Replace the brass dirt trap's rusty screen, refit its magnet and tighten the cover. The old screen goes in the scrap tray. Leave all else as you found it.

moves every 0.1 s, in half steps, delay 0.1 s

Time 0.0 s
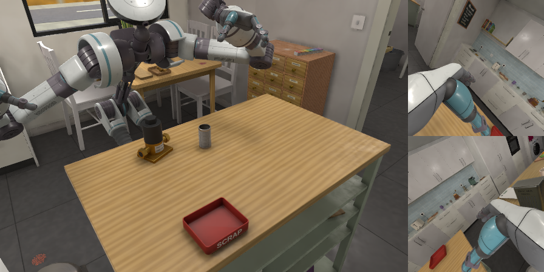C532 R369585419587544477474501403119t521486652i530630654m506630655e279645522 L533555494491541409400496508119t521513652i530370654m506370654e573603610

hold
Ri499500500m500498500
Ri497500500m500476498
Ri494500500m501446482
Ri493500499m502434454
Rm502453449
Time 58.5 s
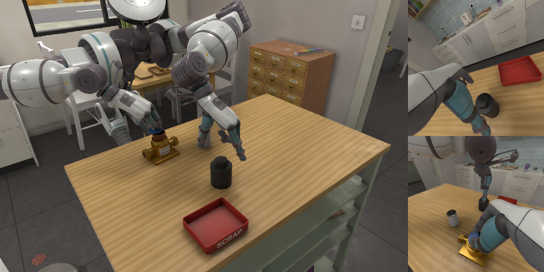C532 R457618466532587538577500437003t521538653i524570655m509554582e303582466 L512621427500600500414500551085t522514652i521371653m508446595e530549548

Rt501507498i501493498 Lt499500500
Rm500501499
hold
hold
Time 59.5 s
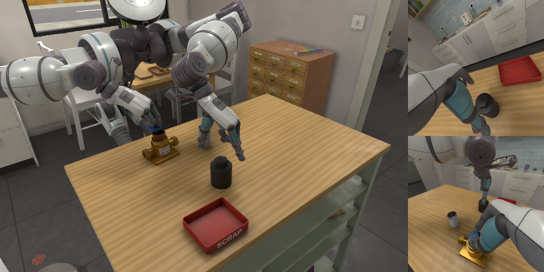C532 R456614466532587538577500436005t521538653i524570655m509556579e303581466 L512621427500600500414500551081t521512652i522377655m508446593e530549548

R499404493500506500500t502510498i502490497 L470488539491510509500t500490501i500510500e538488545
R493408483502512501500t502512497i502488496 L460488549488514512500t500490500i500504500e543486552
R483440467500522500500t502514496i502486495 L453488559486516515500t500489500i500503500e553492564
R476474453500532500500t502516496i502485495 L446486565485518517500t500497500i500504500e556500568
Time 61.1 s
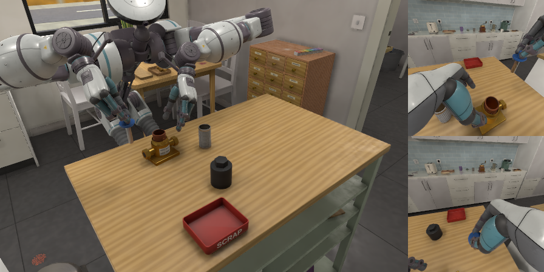C532 R442593431550587505510500401003t521539653i525570655m509556579e302580467 L471619471455585472447500585054t522493654i522392655m508446593e564561590

hold
hold
L488510492t500497500i500503500
R500500500 L476520486t500494500i500507500
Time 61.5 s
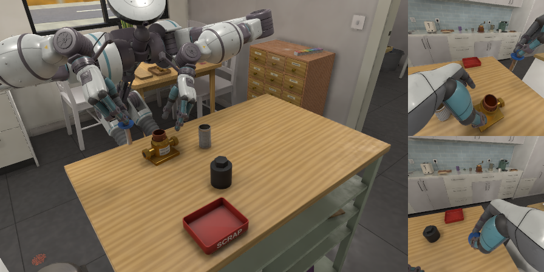C532 R442593431550587504508500400003t521539653i525570655m509556579e302579467 L470619472454584472448500585054t522493654i522392655m508446593e564562591

L464528478t500491500i500509500e484514454
L459532475t500496500i500505500e479514447
L461532479t500497500i500504500e483518454
L472526484t500497500e485516463
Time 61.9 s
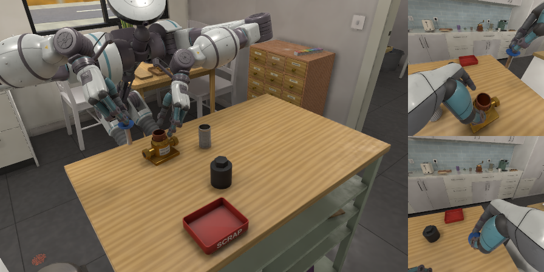C532 R442593431549587504508500400003t521539653i525570655m509556579e302579467 L463625468454584473448499585042t522485654i522400655m508446593e561564582

L487514491t500501500i500501500
Lt500492499i501509499m500500499
L501500503t499500500i499500500m500500501
Lt500496500i500503500m501500500
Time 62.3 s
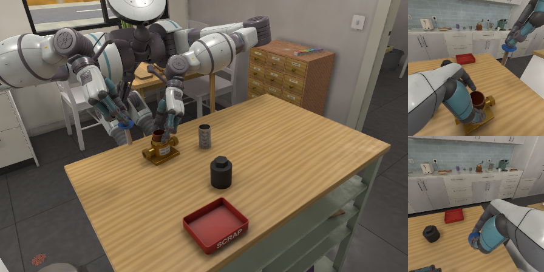C532 R442593431550587504508500400003t521539653i525570655m509556579e302579467 L460628465454584472448500585038t522483653i522404655m508446592e559567577

L500500500t500502500i500496500m500500501
Li500498500
Lt500498500i500503500
Lt500493500i500508500
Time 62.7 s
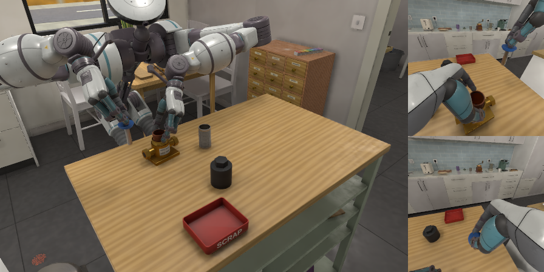C532 R442593431550587504508500400003t521539653i525570655m509556579e302579467 L460628466454584472448500585037t522482653i522403654m508446593e559567577

Lt500490500i501511500
Lt500489500i501511500
Lt500489500
Lt501489497i502512497m500500498
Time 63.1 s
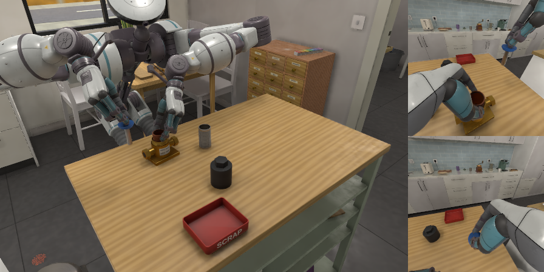C532 R442593431550587504508500400003t521539653i525570655m509556579e302579467 L460628466454584472448500585026t522475654i522412655m508446593e559567577

Lt502474493i504527492m500501496
Lt504463487i507538486
Li506537487m500500496
Rt504517495 L500496500t504461487i504539485m500500496
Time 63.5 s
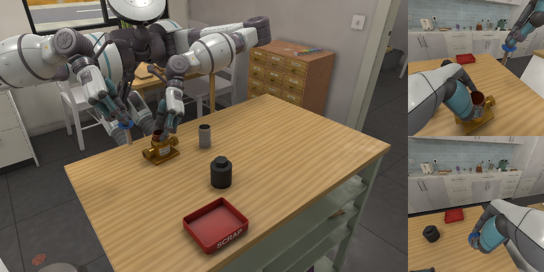C532 R442593431550587504508500400003t521539653i525570655m509556579e302579467 L460628466454584472448500585023t522473653i525413655m508446590e559567577

L500492500i501540485m500500496
L500492500m500500496
L500492500
Lt507462487i497539484m501500496
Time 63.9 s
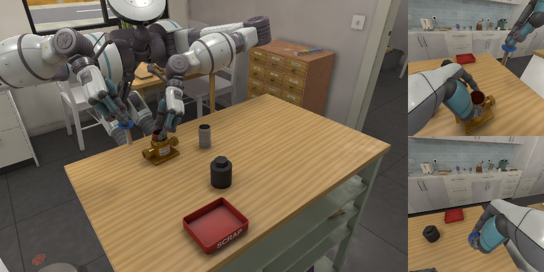C532 R442593431550587504508500400003t522539653i525570655m509556579e302579467 L460628466454584473448499585022t520472653i532414656m508446585e559566577

hold
Lt510462488m500499497
hold
Lt510461487i505538485m500499498
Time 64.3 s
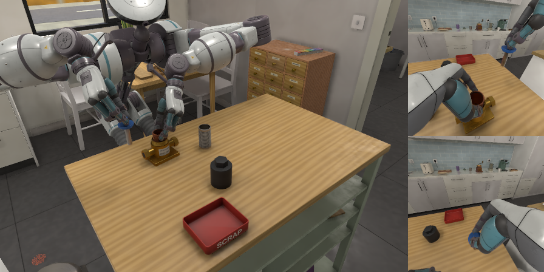C532 R442593430550587504508500400003t522539653i525570655m509556579e302579467 L460627465454584472448500585022t519472653i524413655m509446581e559566577

L500488504t509465489i504534488m500499498
L498468504t508468491i505531490m500499499
L499444502t506470492i505529491e497460512
L501426503t505471493i504527492e493448514
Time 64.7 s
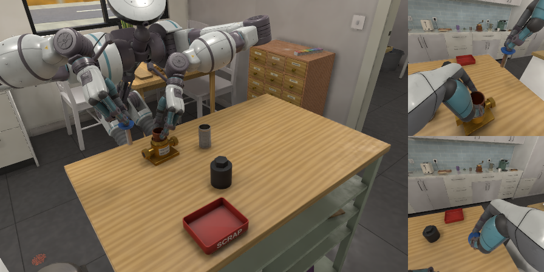C532 R442593430550587504508500400003t522539653i525570655m509556579e302579467 L460625465454584472448500585024t523473653i522414655m509444578e559565577

L500420504t505472493i504526493e491452513
L501420503t504473493i503525493e493456514
R499500502 L508430488500498500500e491460509
L522440464500494500500t502474493i504524493e486466497
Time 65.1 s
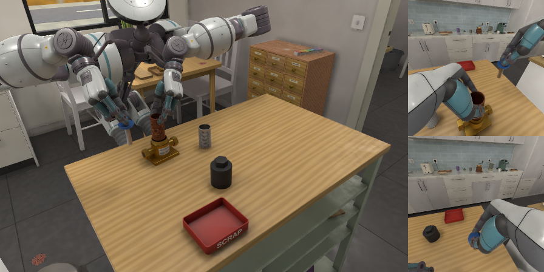C532 R442593431550587504508500400003t522539653i525570655m509556579e302579467 L460609466454584472448500585024t525473654i522414655m509444579e558555580

L534466439502492501500t501475494e484482483
L547488418500488500500e484502470
L552502407500486500500e482512460
L553508406500486500500t500475494e477510455
